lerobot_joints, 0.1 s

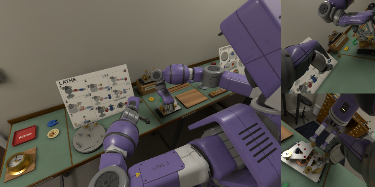R joints 105 -9 -93 45 113 -107 -129, 444 74 76, -1 0 -100, -99 -12 1, 21, tips 15 29 125, 24 65 126, 6 65 125, -10 40 66. L joints 49 84 -43 121 51 -15 23, 495 264 121, 41 -18 -89, -76 47 -44, 11, tips 15 -28 124, 16 -66 125, 7 -44 74, -10 -40 66. Torso joints 447. Base. Camera 1 477 713, 67 -33 -67, -44 -90 0
{"right_j1.pos": 105.0, "right_j2.pos": -9.0, "right_j3.pos": -93.2, "right_j4.pos": 45.2, "right_j5.pos": 113.2, "right_j6.pos": -107.3, "right_j7.pos": -129.3, "right_grip.pos": 22, "right_thumb_x.pos": 14.8, "right_thumb_y.pos": 29.1, "right_thumb_z.pos": 124.5, "right_index_x.pos": 23.9, "right_index_y.pos": 64.8, "right_index_z.pos": 125.7, "right_middle_x.pos": 6.5, "right_middle_y.pos": 64.9, "right_middle_z.pos": 125.1, "right_ring_x.pos": -9.8, "right_ring_y.pos": 40.1, "right_ring_z.pos": 65.7, "left_j1.pos": 48.6, "left_j2.pos": 84.2, "left_j3.pos": -43.4, "left_j4.pos": 120.7, "left_j5.pos": 51.1, "left_j6.pos": -14.8, "left_j7.pos": 23.4, "left_grip.pos": 12, "left_thumb_x.pos": 15.0, "left_thumb_y.pos": -28.4, "left_thumb_z.pos": 123.7, "left_index_x.pos": 15.5, "left_index_y.pos": -65.5, "left_index_z.pos": 125.4, "left_middle_x.pos": 6.6, "left_middle_y.pos": -44.1, "left_middle_z.pos": 73.8, "left_ring_x.pos": -9.8, "left_ring_y.pos": -40.3, "left_ring_z.pos": 65.7, "t1.pos": 447.4, "forward.pos": 0.0, "left.pos": 0.0, "turn_left.pos": 0.0}

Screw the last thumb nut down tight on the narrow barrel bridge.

{"right_j1.pos": 105.2, "right_j2.pos": -9.1, "right_j3.pos": -93.3, "right_j4.pos": 45.2, "right_j5.pos": 113.0, "right_j6.pos": -107.2, "right_j7.pos": -129.2, "right_grip.pos": 20, "right_thumb_x.pos": 14.7, "right_thumb_y.pos": 31.0, "right_thumb_z.pos": 124.5, "right_index_x.pos": 23.9, "right_index_y.pos": 62.3, "right_index_z.pos": 125.7, "right_middle_x.pos": 6.5, "right_middle_y.pos": 62.8, "right_middle_z.pos": 125.1, "right_ring_x.pos": -9.8, "right_ring_y.pos": 40.0, "right_ring_z.pos": 65.5, "left_j1.pos": 48.6, "left_j2.pos": 84.3, "left_j3.pos": -43.4, "left_j4.pos": 120.7, "left_j5.pos": 51.1, "left_j6.pos": -14.7, "left_j7.pos": 23.4, "left_grip.pos": 12, "left_thumb_x.pos": 15.0, "left_thumb_y.pos": -28.5, "left_thumb_z.pos": 123.7, "left_index_x.pos": 15.5, "left_index_y.pos": -65.7, "left_index_z.pos": 125.4, "left_middle_x.pos": 6.6, "left_middle_y.pos": -44.0, "left_middle_z.pos": 73.9, "left_ring_x.pos": -9.8, "left_ring_y.pos": -40.3, "left_ring_z.pos": 65.8, "t1.pos": 447.4, "forward.pos": -0.1, "left.pos": 0.1, "turn_left.pos": 0.0}
